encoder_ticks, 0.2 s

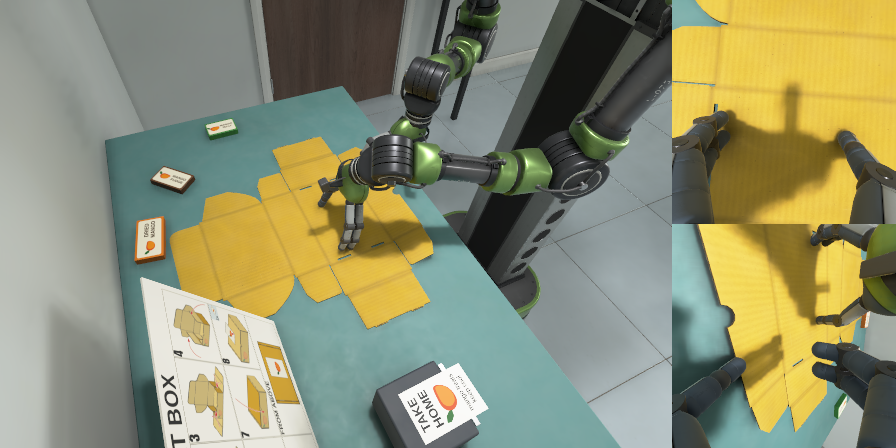R joints -35 -18 124 0 -103 35, 391 -62 56, 68 3 -73, 73 -2 68, 67, tips 0 -48 136, 12 36 135, -12 36 135. L joints -20 3 98 31 -70 100, 534 19 20, 37 4 -93, 0 -100 -4, 120, tips 0 69 145, 12 -67 147, -12 -67 147. Torso joints 614. Base. Camera 771 521 714, -27 -56 -78, -91 41 2
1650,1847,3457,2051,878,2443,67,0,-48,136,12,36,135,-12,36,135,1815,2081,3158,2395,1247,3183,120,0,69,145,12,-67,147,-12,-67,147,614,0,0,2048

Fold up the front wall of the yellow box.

1683,1866,3470,2065,871,2414,50,0,-28,134,12,36,135,-12,36,135,1807,2085,3132,2373,1243,3181,105,0,58,149,12,-68,147,-12,-59,149,613,0,0,2048
